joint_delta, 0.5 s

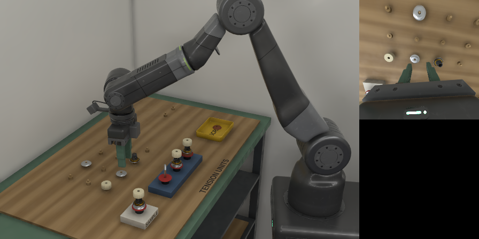R joints -8 40 79 0 61 -166, 593 8 61, -1 0 -100, -10 -99 0, 38. Torso joints 412. Camera 285 1140 780, 12 -88 -46, -99 -14 0

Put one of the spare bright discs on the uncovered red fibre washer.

R487523493500479501500
